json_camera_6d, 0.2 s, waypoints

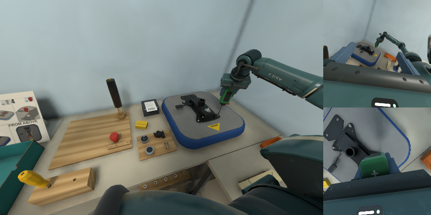R 358 -75 593, 11 53 84, 96 17 -23, 42. L -316 -113 122, 82 -30 49, 57 39 -72, 110. Base. Head -21 39. Camera 570, 0 -78 -63
{"right": {"position": [0.358, -0.075, 0.593], "rotation": [0.261, -0.833, 0.488, 0.959, 0.167, -0.228], "gripper": 0.042}, "left": {"position": [-0.316, -0.113, 0.122], "rotation": [-0.032, -0.871, -0.491, 0.575, 0.386, -0.722], "gripper": 0.110}, "base": [0.000, 0.000, 0.000], "head": [-0.361, 0.680]}

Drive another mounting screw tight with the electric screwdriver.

{"right": {"position": [0.358, -0.071, 0.596], "rotation": [0.257, -0.827, 0.500, 0.961, 0.165, -0.221], "gripper": 0.034}, "left": {"position": [-0.316, -0.113, 0.123], "rotation": [-0.031, -0.871, -0.490, 0.575, 0.385, -0.722], "gripper": 0.110}, "base": [0.000, 0.000, 0.000], "head": [-0.360, 0.677]}
